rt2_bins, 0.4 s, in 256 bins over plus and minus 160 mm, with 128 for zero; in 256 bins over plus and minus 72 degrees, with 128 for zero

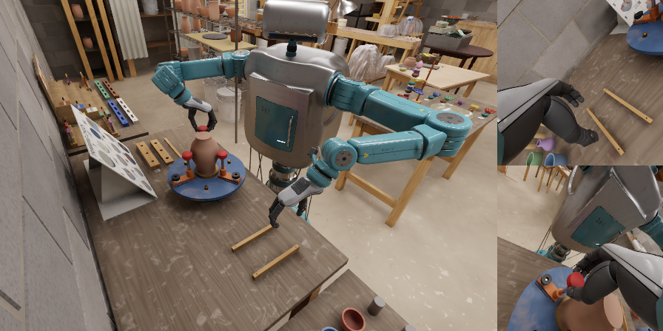R 373 -164 228, 0 0 -100, -84 55 0, 27, tips 16 25 124, 24 66 125, 6 67 125. L 477 301 172, 0 -1 -100, -92 39 0, 64, tips 15 -7 124, 24 -86 126, 6 -86 126. Base. Camera 910 509 706, -61 -50 -61, -65 76 3

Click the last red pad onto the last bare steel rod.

0 129 137 127 128 128 128 223 128 128 128 128 128 128 128 128 128 128 128 128 128 128 128 85 128 128 128 128 128 128 128 128 128 128 128 128
